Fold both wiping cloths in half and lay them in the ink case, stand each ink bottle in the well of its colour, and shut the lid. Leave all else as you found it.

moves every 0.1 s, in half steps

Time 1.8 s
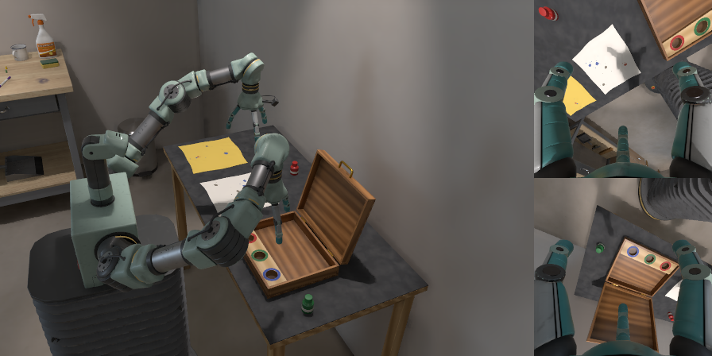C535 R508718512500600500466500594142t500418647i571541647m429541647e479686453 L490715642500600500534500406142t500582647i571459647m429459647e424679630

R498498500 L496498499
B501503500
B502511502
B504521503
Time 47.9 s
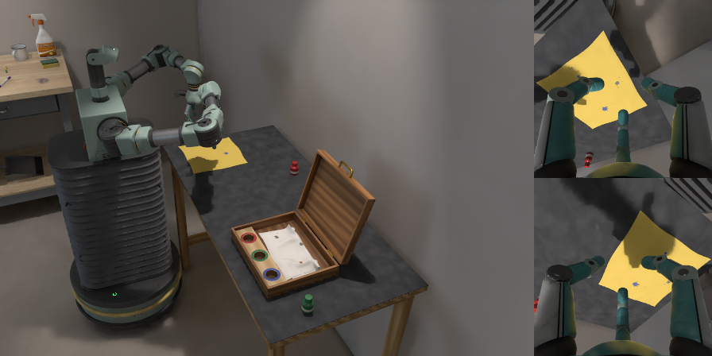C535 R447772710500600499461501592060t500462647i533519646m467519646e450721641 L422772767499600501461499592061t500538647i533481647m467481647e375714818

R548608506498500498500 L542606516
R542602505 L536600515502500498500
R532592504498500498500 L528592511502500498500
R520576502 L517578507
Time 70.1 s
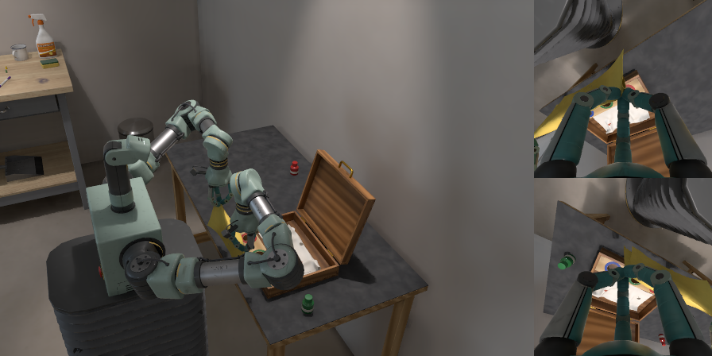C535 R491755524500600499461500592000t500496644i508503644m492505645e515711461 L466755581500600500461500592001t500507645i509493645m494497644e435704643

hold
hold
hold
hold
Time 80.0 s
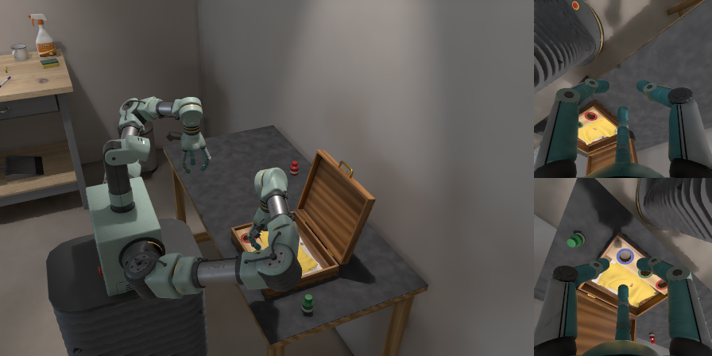C535 R508753525500600500445500583046t500469647i527515646m473516646e513709456 L438751631500600500467500595046t500531647i527485647m473484647e378712662

hold
hold
R512506490500498500500t500502500i498499500m502499500
R528516481500494500500t500505499i496498499m504497499
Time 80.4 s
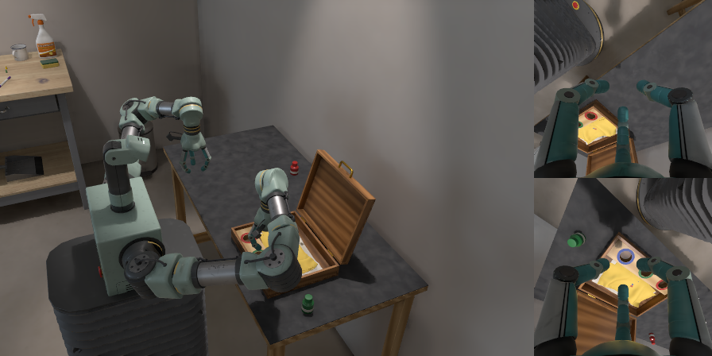C535 R510754525500600500444500583044t500470647i526515646m474515646e513709456 L438751631500600500467500595046t500531647i527485647m473484647e379712662

R552530469500490500500t500501500i498499500m501499500
R572542458500488500500
R586552452500486498500
R590554449502486498500
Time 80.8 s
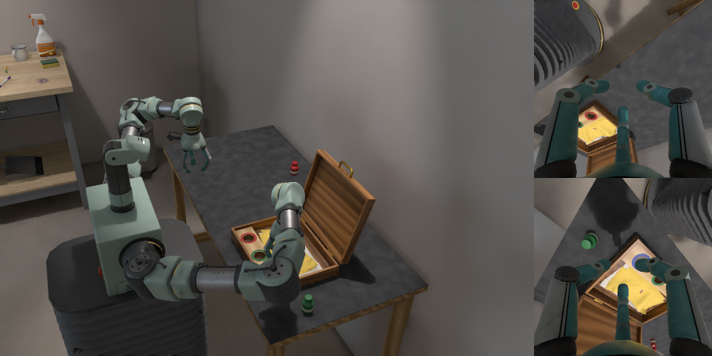C535 R522762518500600500438500579042t500471647i525514646m475515646e513713450 L438751630500600500467500595046t500531647i527485647m473484647e379712662

R590554449502486498500
R588554449500486500500
R577554457500488498500
R561552464500490498500
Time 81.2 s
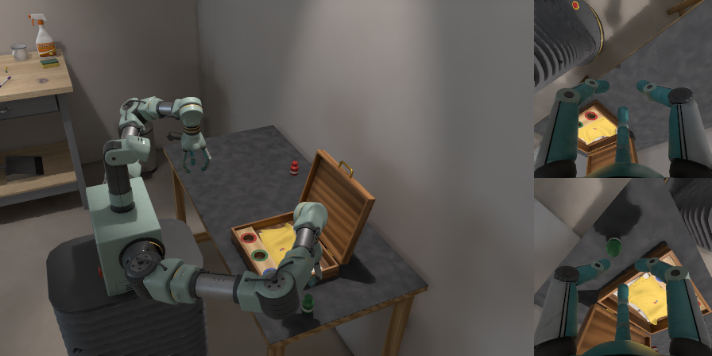C535 R538772510500600500432499573042t500471647i525514646m475515646e512718444 L438751630500600500467500595046t500531647i527485647m473484647e379712662

R534544478
R514534488
R503520496
hold
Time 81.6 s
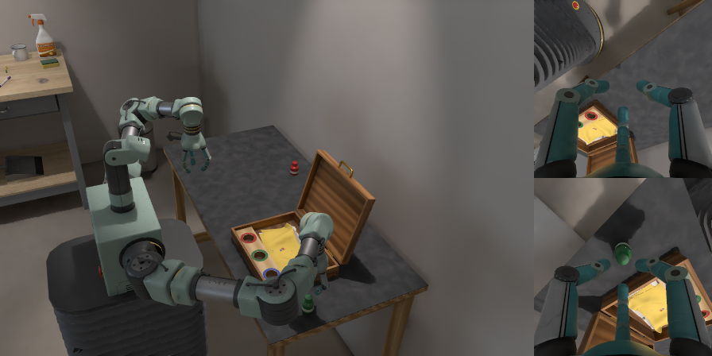C535 R541778508500600500431500572042t500471647i525514646m475515646e512722443 L438751630500600500467500595046t500531647i527485647m473484647e379712662

hold
R498498500
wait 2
R498516500
R500534502
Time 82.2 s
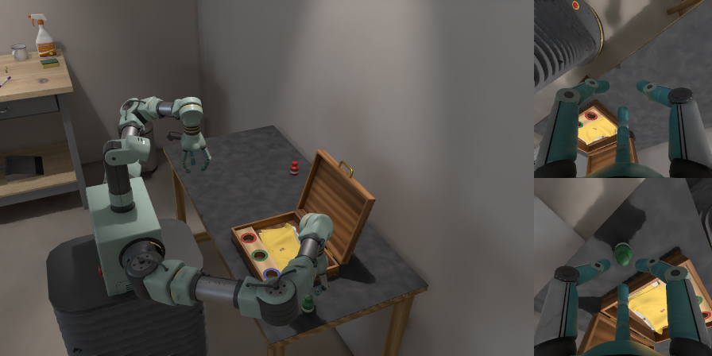C535 R541780508500600500431500572042t500471647i525514646m475515646e513723443 L438751630500600500467500595046t500531647i527485647m473484647e379712662

R500552500498500500500
R498558500
R498554500
R498542500
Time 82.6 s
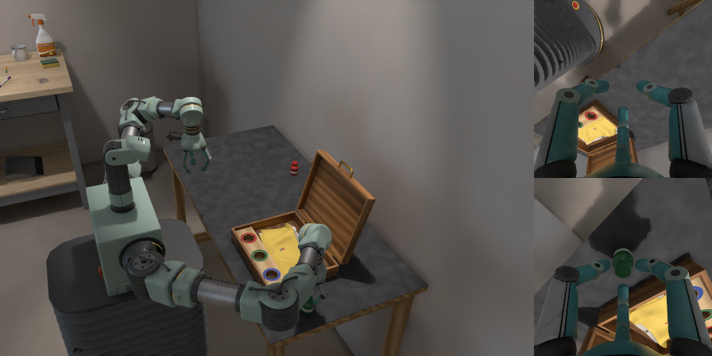C535 R541790508500600499431501572042t500471647i525514646m475515646e513728444 L438751630500600500467500595046t500531647i527485647m473484647e379712662

R498524498
hold
hold
R498498500
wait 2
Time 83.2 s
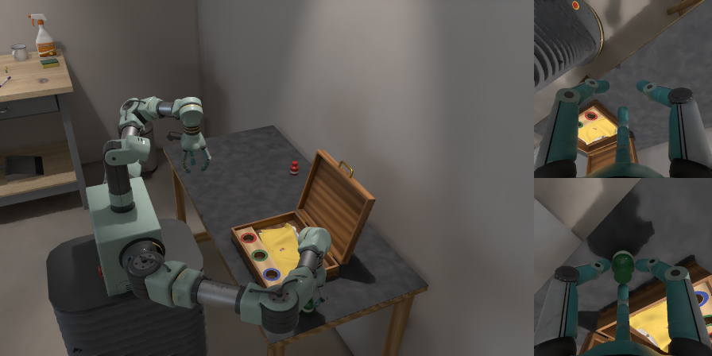C535 R541792508500600500431501572042t500471647i525514646m475515646e514730444 L438751630500600500467500595046t500531647i527485647m473484647e379712662

Rt500506500i496498500m503498500
hold
Rt500506499i496498500m504498500
Rt500506500i496498500m504498500
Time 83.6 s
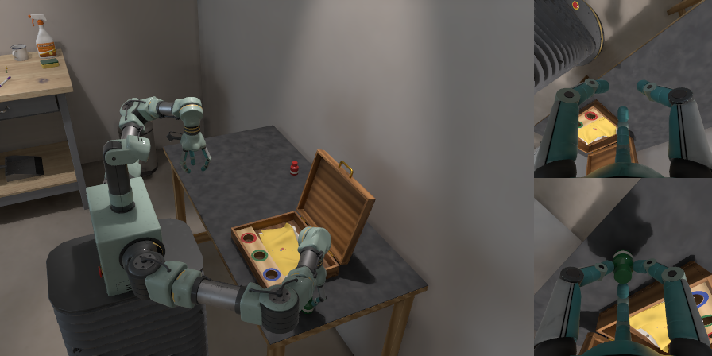C535 R541792508500600500431501572032t500477646i521512646m478513646e514730444 L438751630500600500467500595046t500531647i527485647m473484647e379712662

Rt500505500i496498500
Rt500504500i496498500m504498500
Rt500501500i496497500m504498500
Rt500499500i496497500
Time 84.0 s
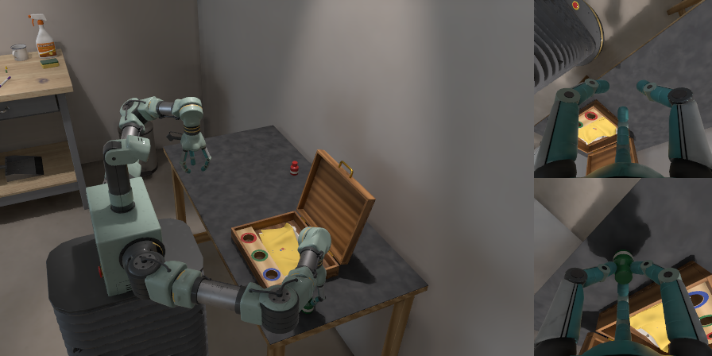C535 R541792508500600500431501572024t500481647i517510647m482511646e514730444 L438751630500600500467500595046t500531647i527485647m473484647e379712662

Ri501500500m504498500
Rm504498501
Rm504498500
Rm504497500
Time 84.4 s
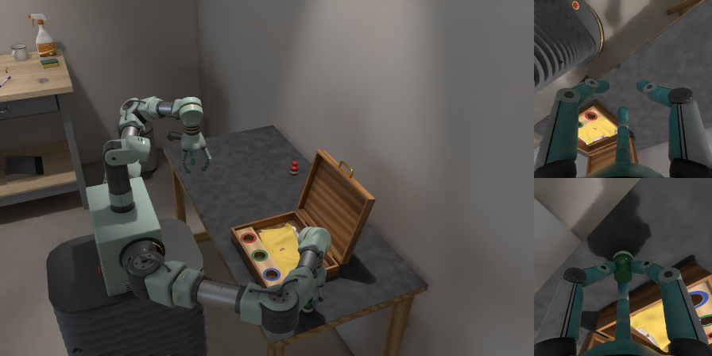C535 R541792508500600500431501572023t500479647i519511647m486509647e514730444 L438751630500600500467500595046t500531647i527485647m473484647e379712662

Rt500504499i495497498m503497498
Ri494497498m503497498
R498488498t500505498
R500468498502500500500m504498498
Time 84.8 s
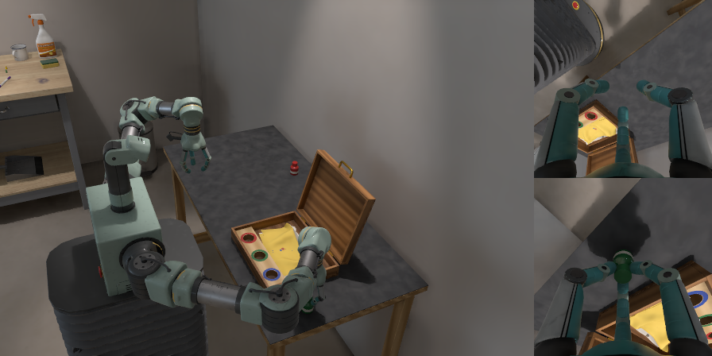C535 R541791508500600500431500572021t500480647i517510646m486508647e514730444 L438751630500600500467500595046t500531647i527485647m473484647e379712662

R500440500
R497410504i496496498m505497497
R482400519i495496498
R459410548t500505498i494496497m506496497
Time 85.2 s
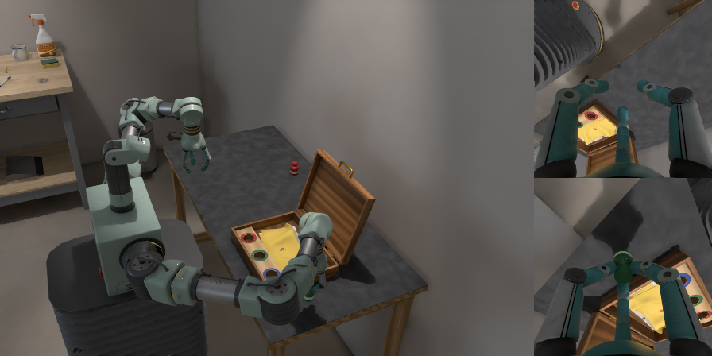C535 R540777510500600501431500572021t500481647i517510647m487508646e513723444 L438751630500600500467500595046t500531647i527485647m473484647e379712662

R438436576t500506498i493496497
R426462595
R421480602
R417488603500500502500m506496497
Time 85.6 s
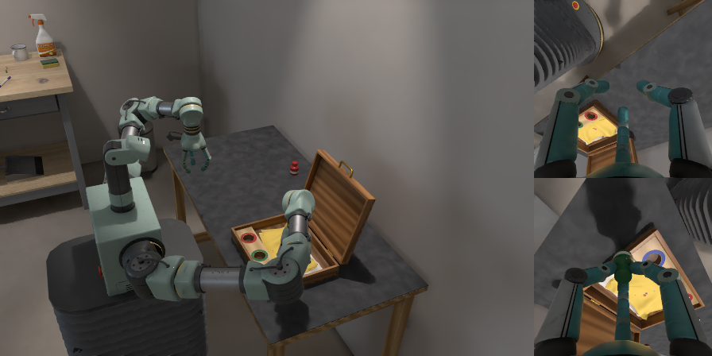C535 R527771527500600500431500572020t500481647i517510646m486508646e515718456 L438751630500600500467500595046t500531647i527485647m473484647e379712662

R417490603
R417492603
R417494601
R417496601
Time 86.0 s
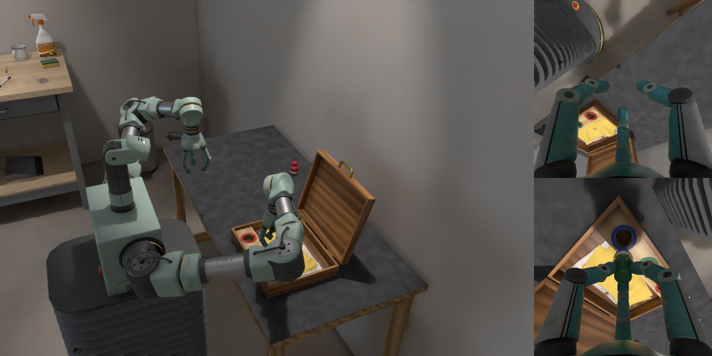C535 R513770545500600500431500572020t500481647i517510646m486508646e517718473 L438751631500600500467500595046t500531647i527485647m473484647e379712662

R425502592
R435512580
R453524557
R474532530
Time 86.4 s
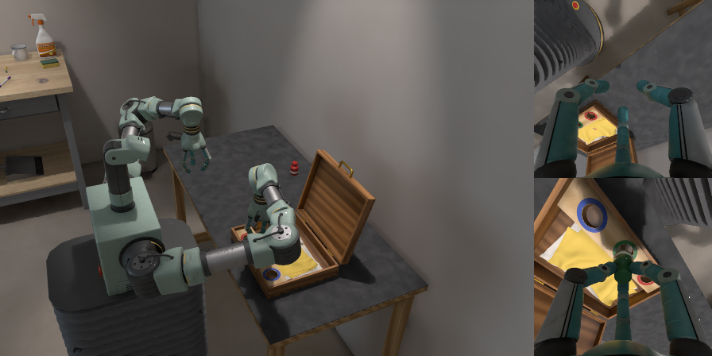C535 R502773559500600500431500572020t500481647i517510646m486508646e516719490 L438751631500600500467500595046t500531647i527485647m473484647e379712662

R490528508
hold
R499504496
hold
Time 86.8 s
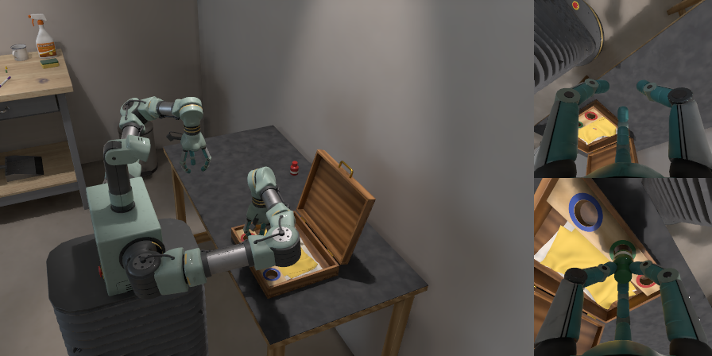C535 R502776560499600500431500572020t500481647i517510646m486508646e516722491 L438751630500600500468500595046t500531647i527485647m473484647e379712662

hold
hold
hold
R501496496
hold
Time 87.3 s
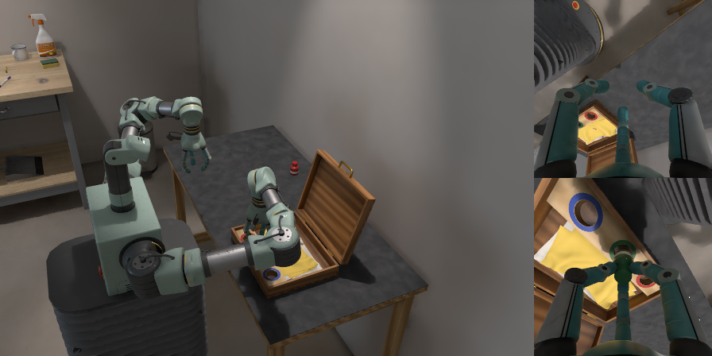C535 R502776560499600500431500572020t500481647i517510646m486508646e517722491 L438751631500600500467500595046t500531647i527485647m473484647e379712662

hold
R499498496
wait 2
R498514498
R498530500
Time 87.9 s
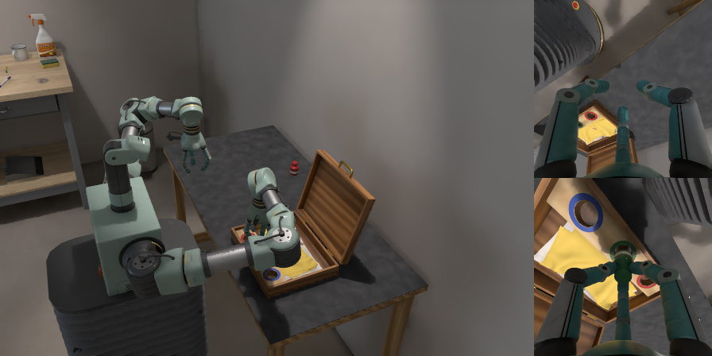C535 R502777560499600500431500572020t500481647i517510646m486508646e517723491 L438751631500600500467500595046t500531647i527485647m473484647e379712662

R500540500
R500540500
R498536498
R497532495
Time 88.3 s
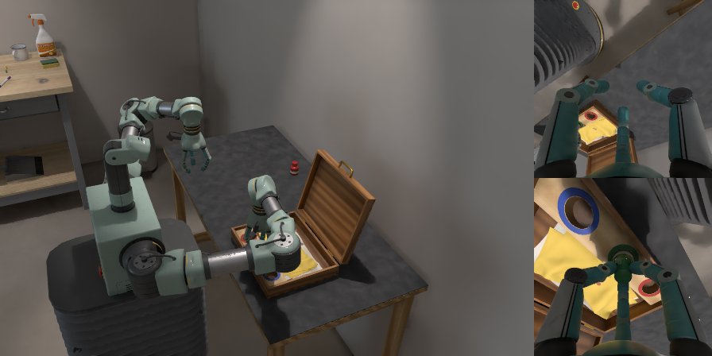C535 R502785560499600500431500572020t500481647i517510646m486508646e517728491 L438751631500600500467500595046t500531647i527485647m473484647e379712662

R499528496
R500526498
hold
R498508498
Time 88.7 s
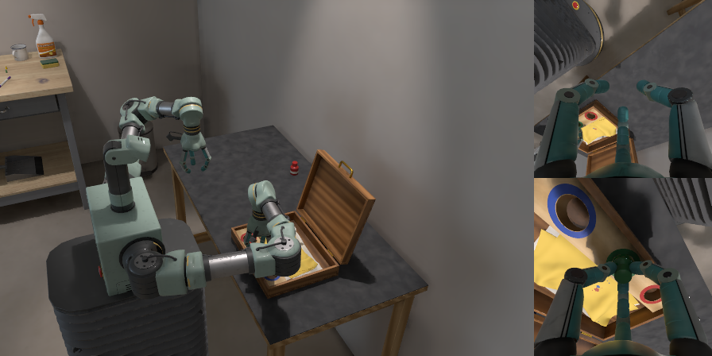C535 R502789560499600500431500572020t500481647i517510646m486508646e517731491 L438751631500600500467500595046t500531647i527485647m473484647e379712662

hold
hold
hold
Rt500505498i495496498m504497498
Rt500502499i498499499m501499499
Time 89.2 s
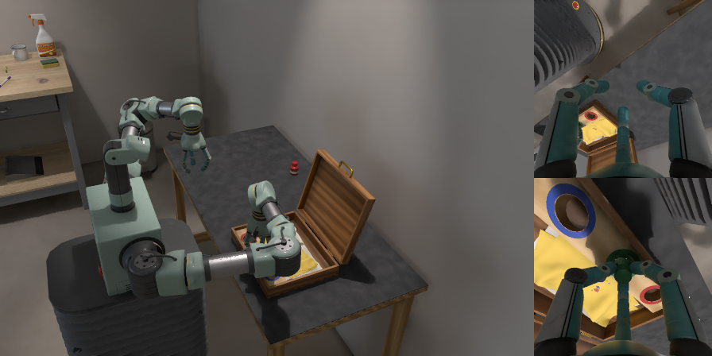C535 R502789560499600500431500572020t500481647i517510647m486508646e517731491 L438751631500600500467500595046t500531647i527485647m473484647e379712662

Rt500499500i501500500m499500500
Rt500498500i502501500m498501500
Rt500497500i503502500m497502500
Rt500496500i504502500m496502500
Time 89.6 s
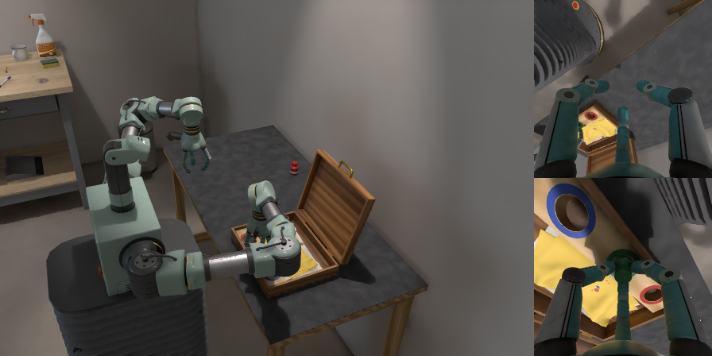C535 R502789560499600500431500572026t500478647i519511647m484510646e517731491 L438751631500600500467500595046t500531647i527485647m473484647e379712662

Rt500492500i507504500m491505500
Ri505503500
hold
hold
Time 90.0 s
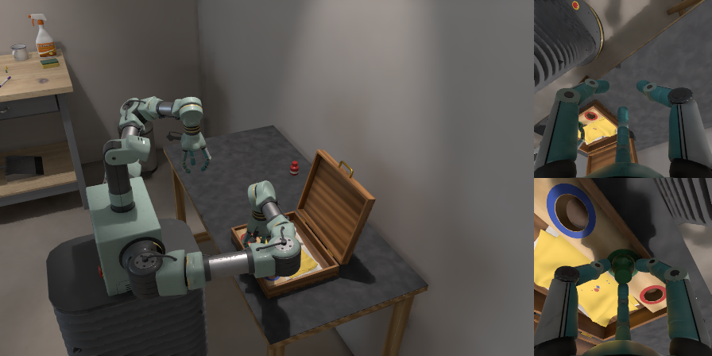C535 R502789560499600500431500572041t500471647i525515647m476514647e517731491 L438751631500600500467500595046t500531647i527485647m473484647e379712662

R498494498
R498480498
R498458498
R499428492
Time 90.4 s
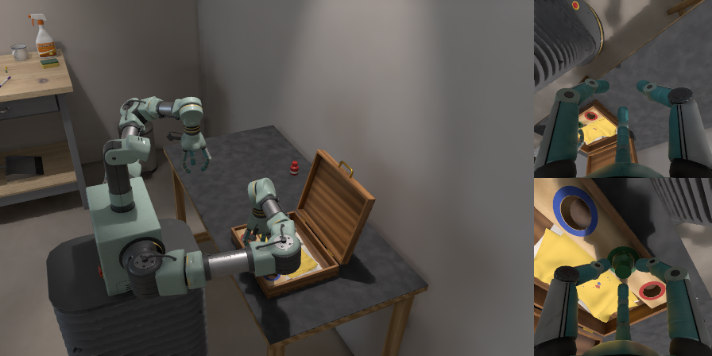C535 R502785560499600500431500572042t500471647i525515647m475515647e517729491 L438751631500600500467500595046t500531647i527485647m473484647e379712662

R499408482500502500500
R503408452500504500500
R502422419500506500500
R503442393500510500500
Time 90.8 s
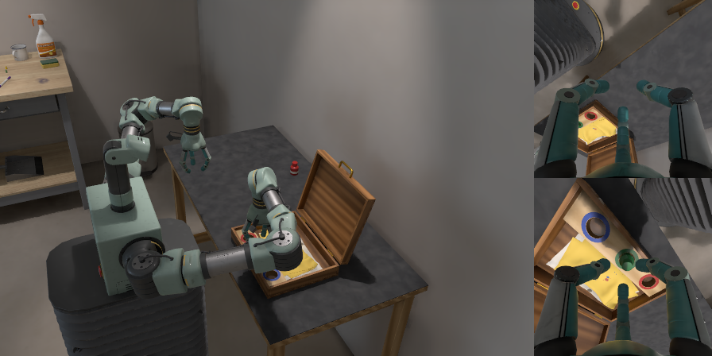C535 R502770551500600500433500574042t500471647i525515647m475515647e517720484 L438751631500600500467501595046t500531647i527485647m473484647e379712662

R505456381500510500500
R504466377500512500500
R504468377500512500500
R504470377500512500500
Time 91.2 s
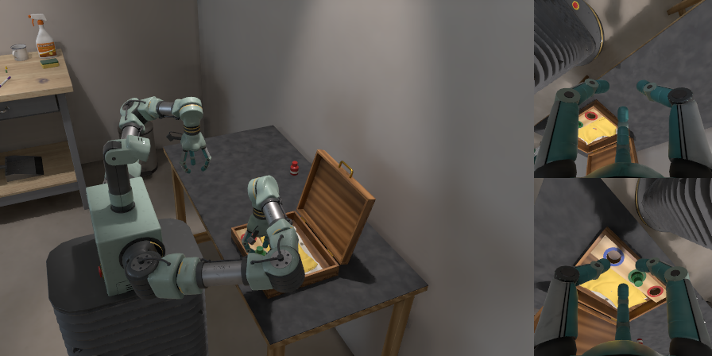C535 R503764529500600501438499579042t500471647i525515647m475515647e516716463 L438751630500600500468500595046t500531647i527485647m473484647e379712662

R504470377498510500500
R504470377498510500500
R504468377498510500500
R504468377500512500500
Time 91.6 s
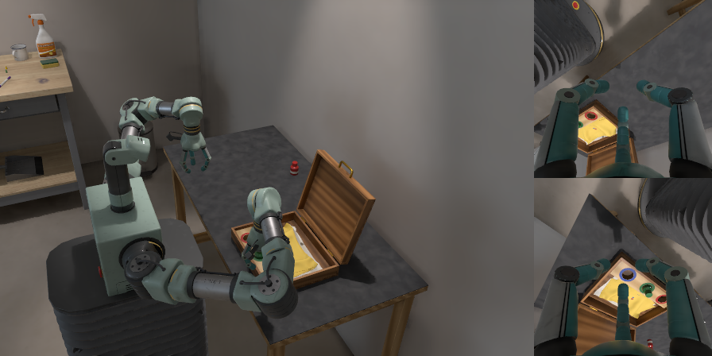C535 R505759508501600501443500582042t500471647i525515647m475515647e510715441 L438751630500600500467500595046t500531647i527485647m473484647e379712662

R503468379500512502500
R503470379500512502500
R505470383498510500500
R503474395498508500500
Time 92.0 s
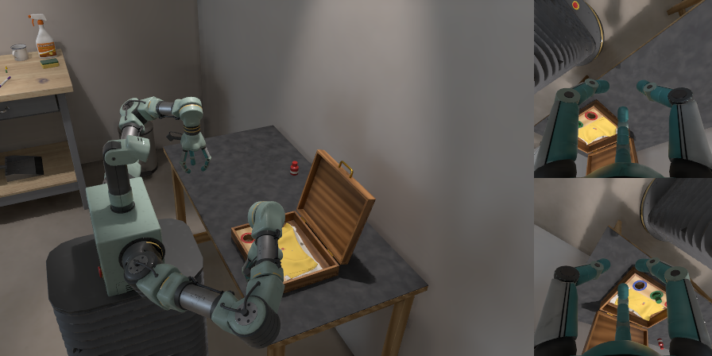C535 R506754487500600501449499586042t500471647i525515647m475515647e499715421 L438751630500600500467500595046t500531647i527485647m473484647e379712662

R502476411498508500500
R502482433
R500486453498504500500
R501492474
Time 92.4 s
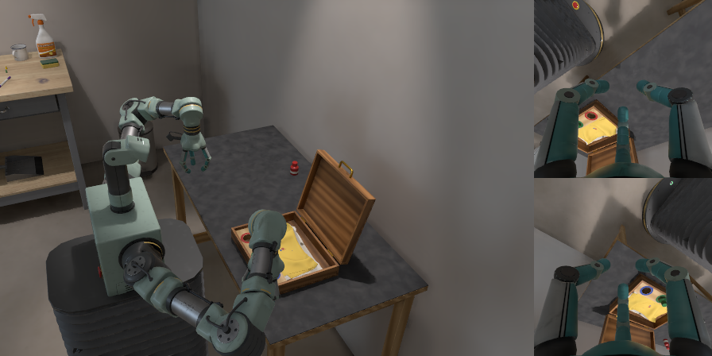C535 R506751475500600501452500588042t500471647i525515647m475515647e491716411 L438751630500600500467500595046t500531647i527485647m473484647e379712662

hold
hold
hold
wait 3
R496498501
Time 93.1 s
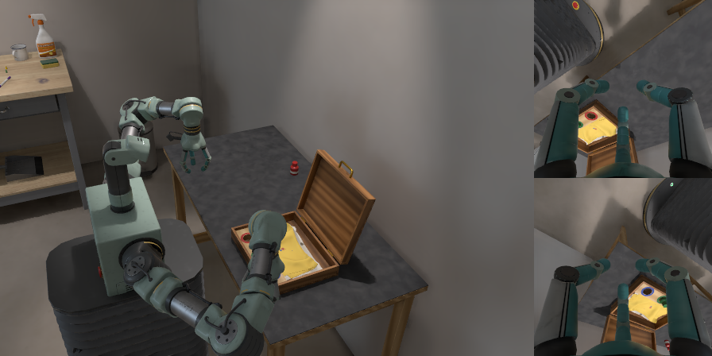C535 R506751474500600500452500588042t500471647i525515647m475515647e490716410 L438751630500600500467500595046t500531647i527485647m473484647e379712662

hold
hold
hold
hold
B499503494
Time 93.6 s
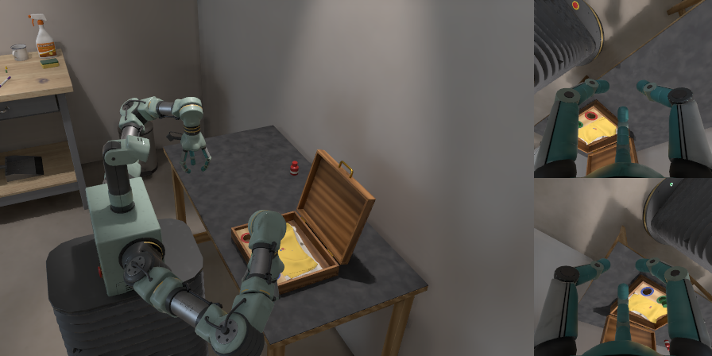C535 R506751474500600500452500588042t500471647i525515647m475515647e490716411 L438751630500600500468500595046t500531647i527485647m473484647e379712662

B498508485
B497515474
B497520464
R495494505 B496526454
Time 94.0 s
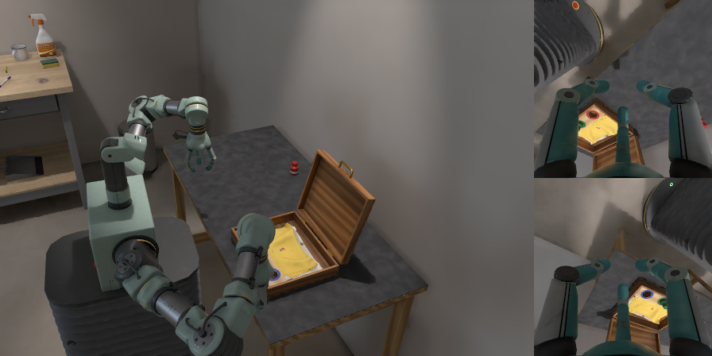C535 R498751471500600500460500592042t500471647i525515647m475515647e479716409 L444751632500600500476500597046t500531647i527485647m473484647e386712668

B495531445
B494535437
B494538431
B494540427
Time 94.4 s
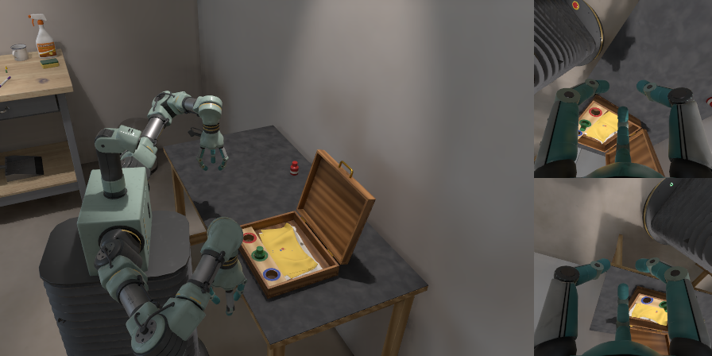C535 R478751466500600500479500598042t500471647i525515647m475515647e449716409 L457751634500600500495500600046t500531647i527485647m473484647e406712680

B494542423
B494544421
B494545421
B494544422
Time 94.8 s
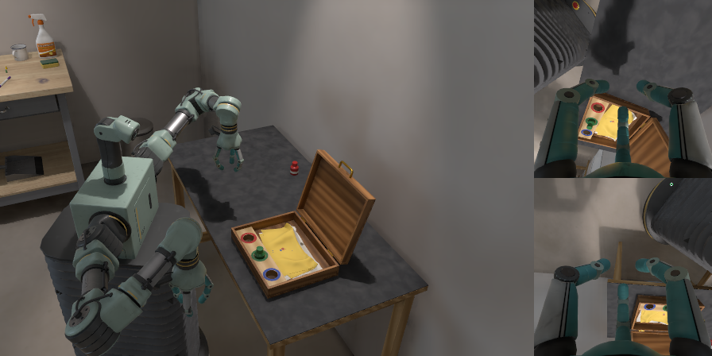C535 R454751465500600500502500600042t500471647i525515647m475515647e413716416 L473751634500600500519500598046t500531647i527485647m473484647e434712690

B494542425
B495539429
B495536435
B495532442
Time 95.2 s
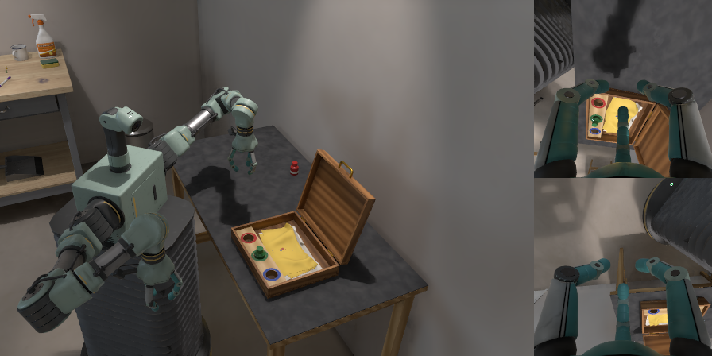C535 R433751469500600500523500597042t500471647i525515647m475515647e382716430 L487751630500600500539500592046t500531647i527485647m473484647e461712693

B495527450
B496522459
L496496497500500498500 B497517469
B498511480
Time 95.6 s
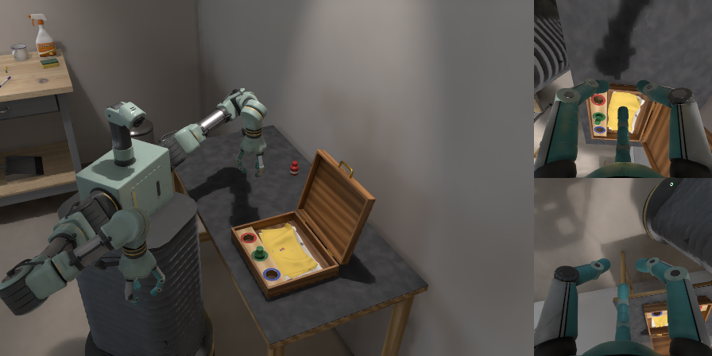C535 R422751473500600500534500594042t500471647i525515647m475515647e365716442 L494751627500600500549500587046t500531647i527485647m473484647e478712692

B499505491
hold
hold
hold
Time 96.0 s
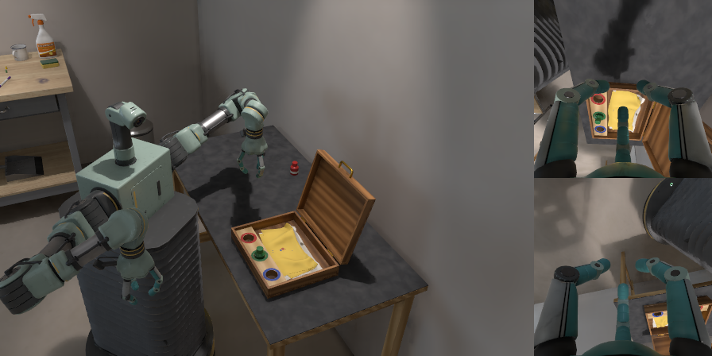C535 R421751473500600500535500594042t500471647i525515647m475515647e363716443 L495751626500600500550500587046t500531647i527485647m473484647e480712692

hold
hold
L509504518500502500500t500498499i498501499m503501499
L520508538500504500500t500494498i493504498m507504498
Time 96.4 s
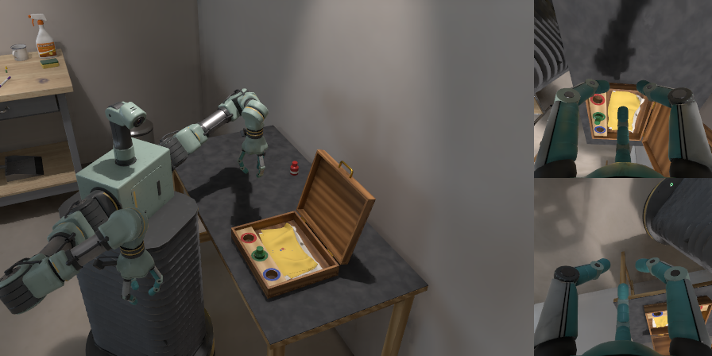C535 R421751473500600500535500594042t500471647i525515647m475515647e363716443 L495751628500600500551500586044t500530646i526485646m474485646e479712693

L535516565500506500500t500497499i497502499m503502499
L546522585500508500500t500495499i494504498m506504498
L555528601500510500500t500502501i503499501m497499501
L560530608500510500500i503498501
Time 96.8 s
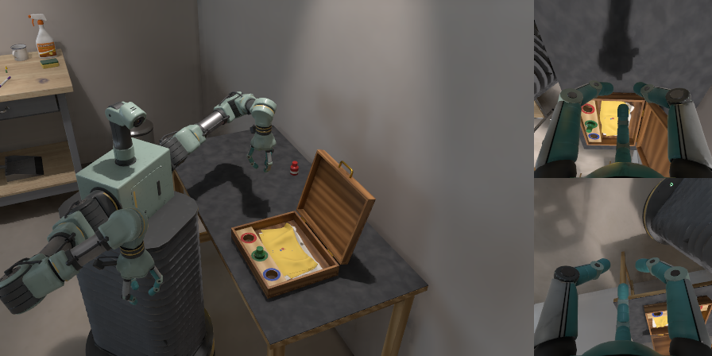C535 R421751473500600500535500594042t500471647i525515647m475515647e363716443 L504756643500600499555501584036t500527646i522488645m478487646e473719700

L562530611502510500500
L562530611502510498500
L562530611502510498500
L562530611502510498500
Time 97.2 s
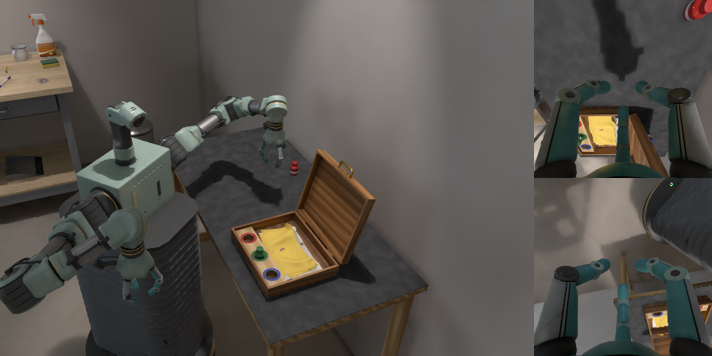C535 R421751473500600500535500594042t500471647i525515647m475515647e363716443 L515761662500600499560501580042t500529646i525486646m475486646e467727706

L562528611502510498500
L562528611502512498500
L562528611502512498500
L560528608502512498500
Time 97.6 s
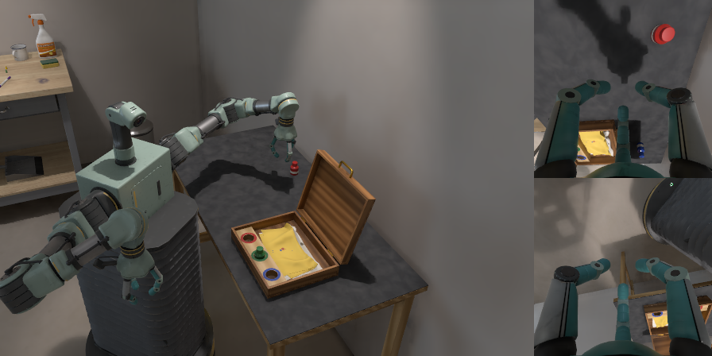C535 R421751473500600500535500594042t500471647i525515647m475515647e363716443 L526767682499600499565501576042t500529646i525486646m475486646e465730708

L560528608502510498500
L558528606500510498500
L554530595500508498500e526478480
L543532577502508498500
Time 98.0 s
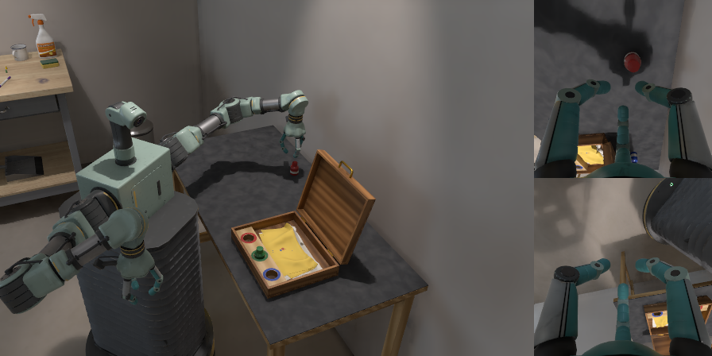C535 R422751473500600500535500594042t500471647i525515647m475515647e363716443 L536773700499600499570502572042t500529646i525486646m475486646e468729706

L528532548
L514530523
L503520505
L500506500500500498500
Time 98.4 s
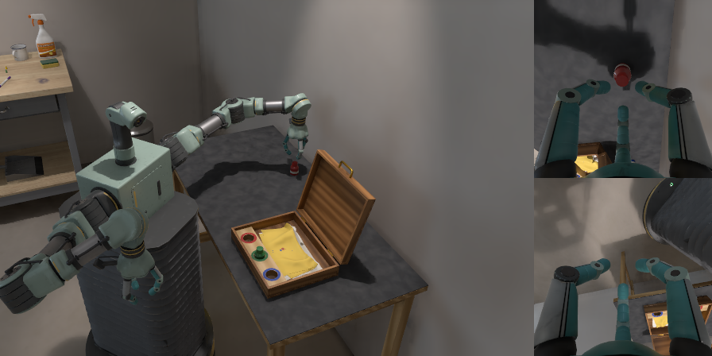C535 R422751473500600500535500594042t500471647i525515647m475515647e363716443 L539779704499600500571501571042t500529646i525486646m475486646e470728704

hold
hold
hold
L496514499
L494532499
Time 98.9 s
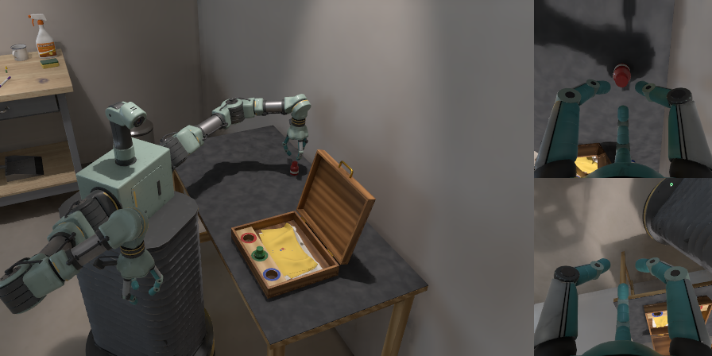C535 R422751473500600500535500594042t500471647i525515647m475515647e363716443 L539780704500600500571500571042t500529646i525486646m475486646e470729704

L492550499
L494556499
L496550499
L496538499
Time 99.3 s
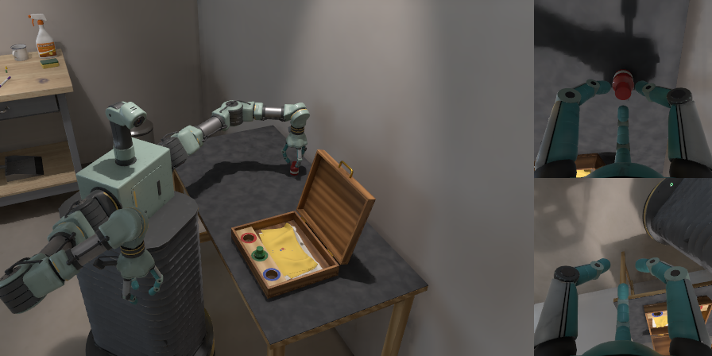C535 R422751474500600500535500594042t500471647i525515647m475515647e363716443 L539790704500600500571500571042t500529646i525486646m475486646e469732705

L496522499
L498508500500500498500
hold
L498496500
hold
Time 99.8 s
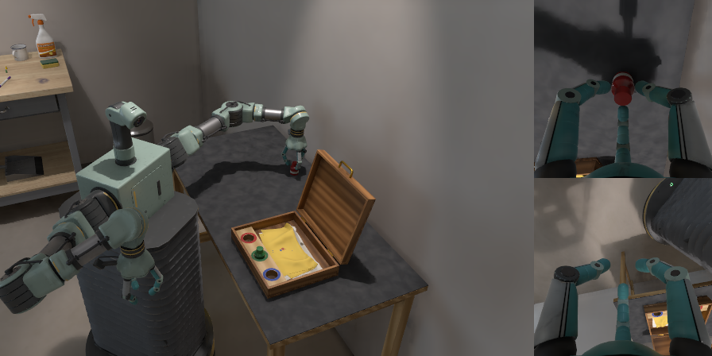C535 R422751473500600500535500594042t500471647i525515647m475515647e363716443 L539792704500600500571500571042t500529646i525486646m475486646e468732706

hold
Lt500496500i497502500m504502500
hold
Lt500496500i496502500m504502500
Lt500496500i496502500m504502500
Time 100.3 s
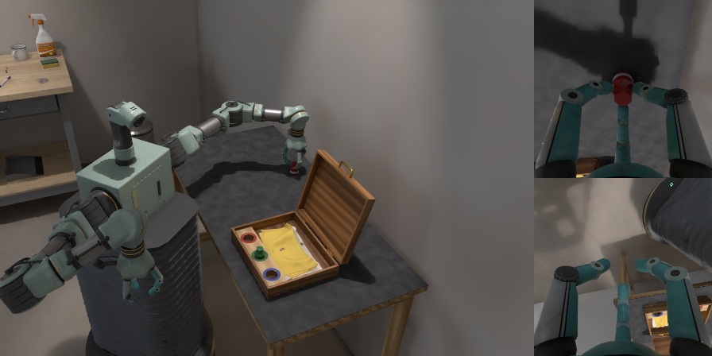C535 R422751473500600500535500594042t500471647i525515647m475515647e363716443 L539792704500600500571500571034t500524646i522487646m479488646e468732706

Lt500496500m504502500
Lt500496500i496502500m504502500
Lt500496500i496502500m504502500
Lt500496500i496502500m504502500
